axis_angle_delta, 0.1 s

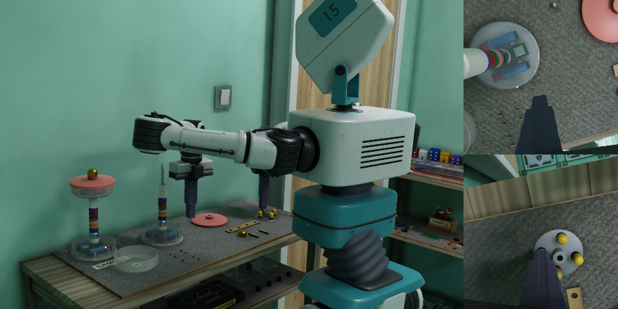R 511 -108 48, 0 0 -100, -98 18 0, 0. L 419 260 106, 0 0 -100, 0 -100 0, 0. Base. Camera -855 1059 621, 78 -58 -21, -59 -81 3

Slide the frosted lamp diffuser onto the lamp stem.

right position: -0.1 -0.1 -0.3; rotation: 0.58 0.81 0.06 0.2; gripper: 0.0
left position: 0.1 0.0 0.0; rotation: -0.04 1.00 0.05 0.1
base: 0.0 0.0 0.0
